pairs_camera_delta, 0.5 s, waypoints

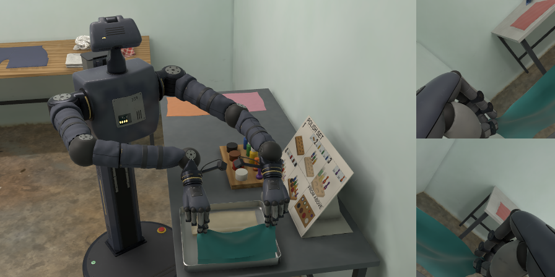R -15 273 1270, 4 98 20, 22 19 -96, 0, tips 16 29 123, 21 43 123, 5 41 122, -10 43 56, -22 42 51. L 186 257 1288, 4 98 21, 2 -21 98, 0, tips 16 -29 123, 22 -43 123, 5 -39 121, -10 -43 56, -22 -42 51. Base. Camera 1070, -1 -86 -50

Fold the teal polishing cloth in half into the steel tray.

R: position x=+4 y=+21 z=-15 rotation rx=-2.5 ry=+0.4 rz=-0.6 thumb thumb_x=+1 thumb_y=+14 thumb_z=-4 index index_x=-1 index_y=-5 index_z=-3 middle middle_x=+0 middle_y=-3 middle_z=-2 ring ring_x=+0 ring_y=+0 ring_z=+0 little little_x=+1 little_y=-1 little_z=+1 | L: position x=+4 y=+23 z=-16 rotation rx=-2.7 ry=+0.6 rz=-0.6 thumb thumb_x=+0 thumb_y=-11 thumb_z=-3 index index_x=-1 index_y=+5 index_z=-2 middle middle_x=+1 middle_y=+2 middle_z=-2 ring ring_x=+0 ring_y=+1 ring_z=+1 little little_x=+1 little_y=+1 little_z=+1 | base forward=+0 left=+0 turn_left=+0.0
